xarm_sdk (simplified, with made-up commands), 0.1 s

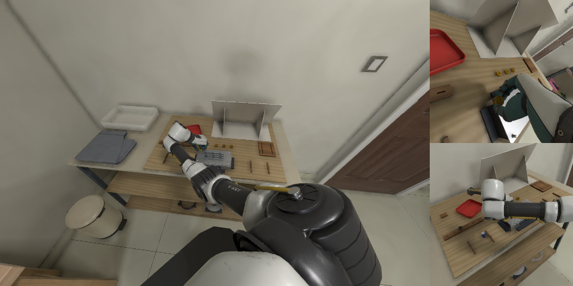R 559 -348 77, 0 0 -100, -15 -99 0, 15, tips 16 33 124, 24 63 125, 6 63 124, -10 40 61, -21 40 56. Base. Head -39 45. Camera 59 -54 719, 54 -44 -72, -63 -78 0
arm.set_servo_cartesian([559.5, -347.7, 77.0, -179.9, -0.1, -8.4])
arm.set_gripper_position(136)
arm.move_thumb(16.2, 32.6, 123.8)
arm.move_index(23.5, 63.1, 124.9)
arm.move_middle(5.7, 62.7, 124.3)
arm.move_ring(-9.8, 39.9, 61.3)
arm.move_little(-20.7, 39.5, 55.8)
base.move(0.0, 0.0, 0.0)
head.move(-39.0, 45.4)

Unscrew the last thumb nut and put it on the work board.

arm.set_servo_cartesian([559.2, -348.6, 77.8, -180.0, 0.1, 3.1])
arm.set_gripper_position(6)
arm.move_thumb(17.3, 58.6, 113.3)
arm.move_index(21.5, 49.9, 120.9)
arm.move_middle(5.7, 51.5, 119.7)
arm.move_ring(-9.9, 40.0, 59.1)
arm.move_little(-20.8, 39.5, 53.8)
base.move(0.0, -0.1, 0.0)
